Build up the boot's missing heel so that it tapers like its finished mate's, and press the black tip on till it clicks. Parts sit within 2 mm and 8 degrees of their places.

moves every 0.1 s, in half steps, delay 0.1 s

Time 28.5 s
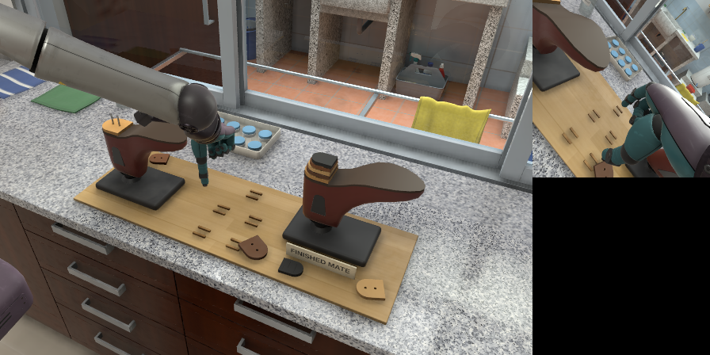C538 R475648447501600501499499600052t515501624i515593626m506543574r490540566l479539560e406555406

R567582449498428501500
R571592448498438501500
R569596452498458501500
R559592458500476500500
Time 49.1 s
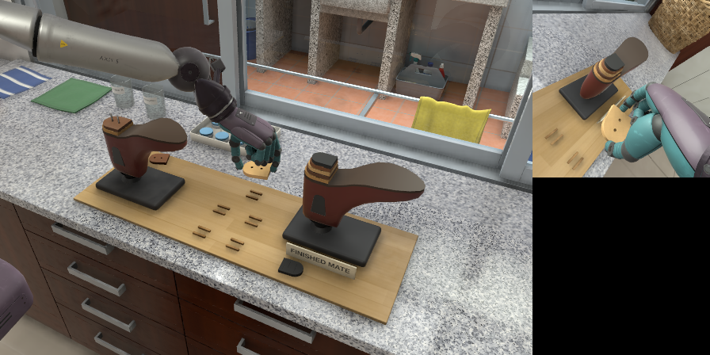C538 R491636444501600500599499484034t515513625i515581626m506543569r490541561l478540555e377558427

R359476581500514500500
R359478581500514500500
R359482581499512503500
R357484580499512503500e396520504
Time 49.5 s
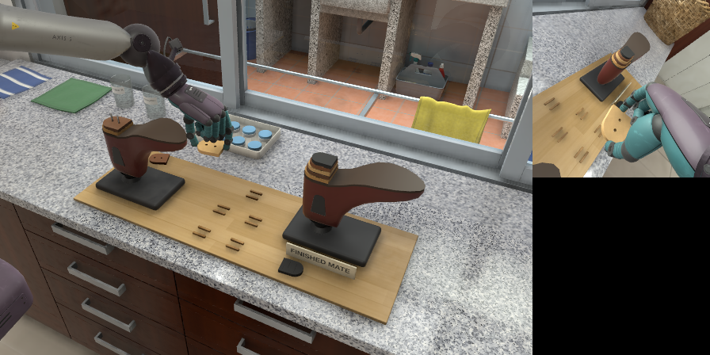C538 R467632458502600500597498476034t515513625i515581626m506543569r490541561l478540555e357559428

R357486580498512501500
R358490582500512500500
R358492582500512500500
R359496581500512500500
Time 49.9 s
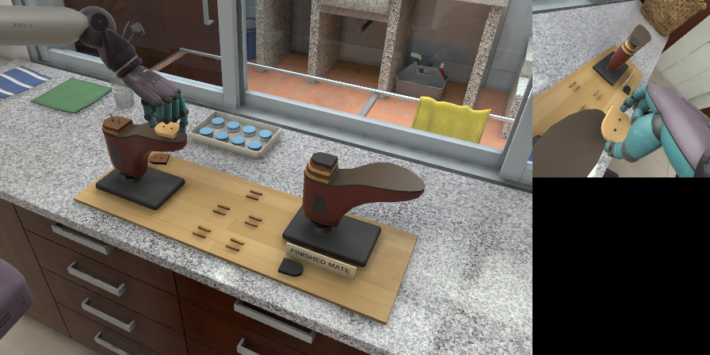C538 R443630471501600500595499469034t515513625i515581626m506543569r490541561l478540555e341563428

R363500579
R375502571498506501500
R392504561t499504499i501496499
R415504546
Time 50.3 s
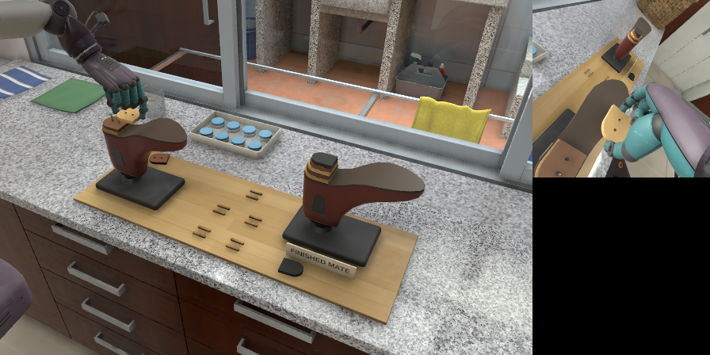C538 R420630484502600500593498464034t515513625i515581626m506543569r490541561l478540555e331568428

R438502534501500502500
R467502518
R485500507
hold
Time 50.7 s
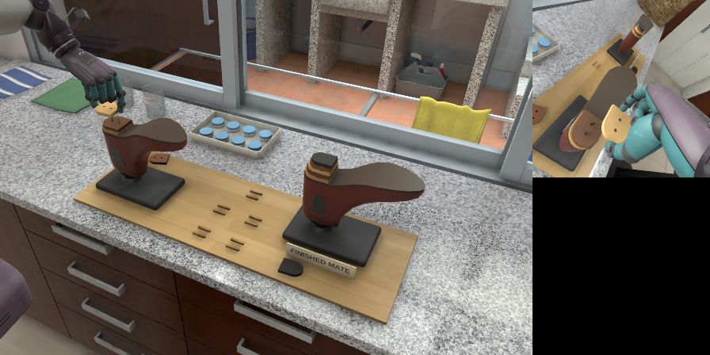C538 R410631490501600500593499464035t514512624i516581625m506543569r490541561l478540555e328570428

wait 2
Rt501504500
hold
R505498497
R507498496
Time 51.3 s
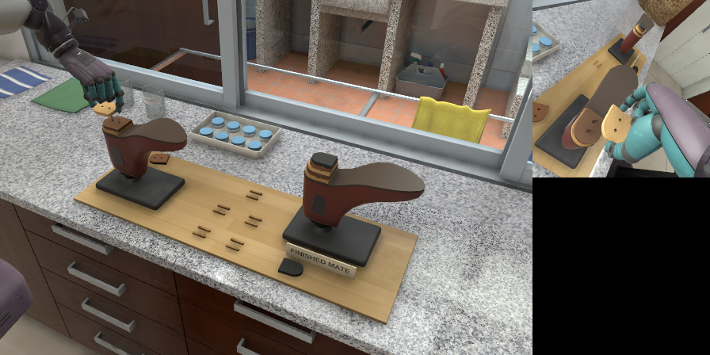C538 R410631490501600500593499464035t515512624i516581625m506543569r490541561l478540555e328570428

hold
hold
hold
R504502510
R505508523501502502500
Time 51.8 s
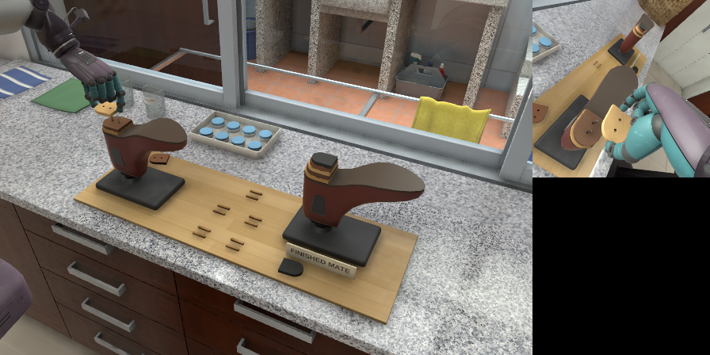C538 R410631491501600500593499464035t515512624i516581625m506543569r490541561l478540555e328570428

R507516534499502503500
R507522534
R505524523
R502522511t502504500i500497500
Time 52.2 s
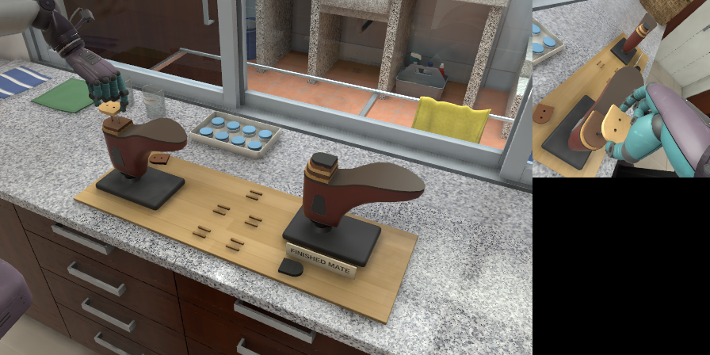C538 R411634496500600499593500463035t515512624i516581625m506543569r490541561l478540555e331574434

R500518500
R501516497
R502514496
R502514496
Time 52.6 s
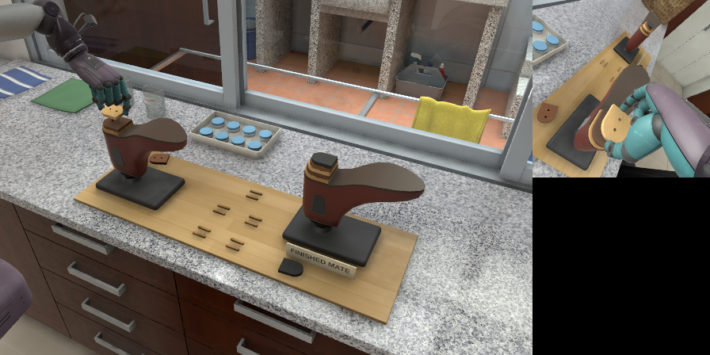C538 R411637497500600499593500463035t516513624i515581625m506543569r490541561l478540555e331575435

R502516496
R501520497
R501522497
R501520497t499504500
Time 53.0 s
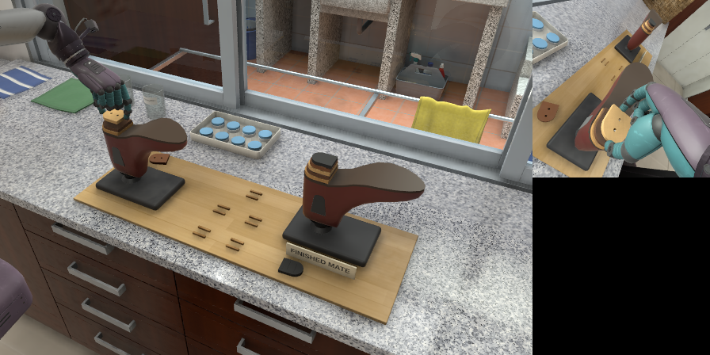C538 R411640497500600499593500463035t516512624i515581625m506543569r490541561l478540555e330576435

R502514496
hold
hold
R501498497
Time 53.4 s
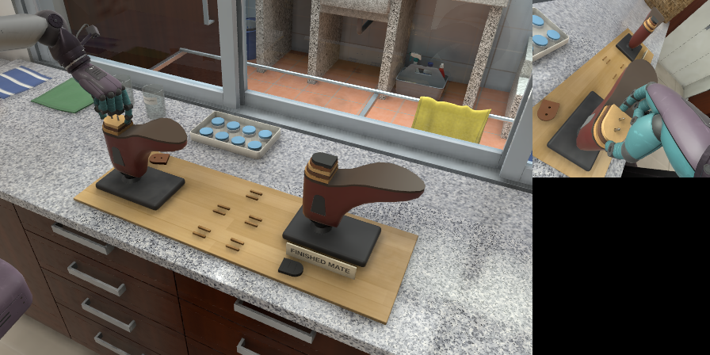C538 R411643497500600499593500463035t515513624i515581625m506543569r490541561l478540555e330576436

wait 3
Rt500503500i500497500
R502496496t500501500i500499500
Rt500499500i500501500
R502492496t500497500i500503500
R502480499t500495500i500505500
R505466504t500495500m500500502r500500502l500500502
